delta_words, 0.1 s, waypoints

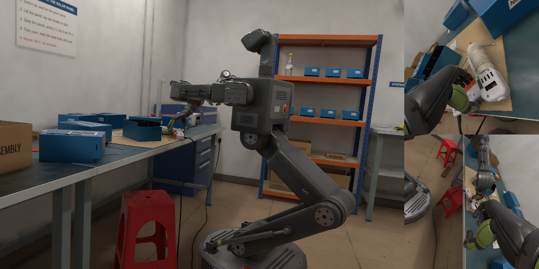R 79 53 1888, 0 100 -1, -68 0 -74, 21, tips 16 22 106, 17 72 108, 6 44 74, -10 40 66, -22 39 60. L -125 217 1725, 2 99 -12, 100 -1 10, 51, tips 15 -13 124, 21 -79 126, 4 -79 126, -13 -79 122, -28 -89 109. Base. Camera 965, 1 12 99, 100 -7 0

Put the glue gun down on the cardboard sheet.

R right 0 tipaway 0 open 1i500500500m500500499r500500500l501500500 L right 0 tipaway 0 open 4t500503500i500497500m500497500r500496500l500497499 B500500500
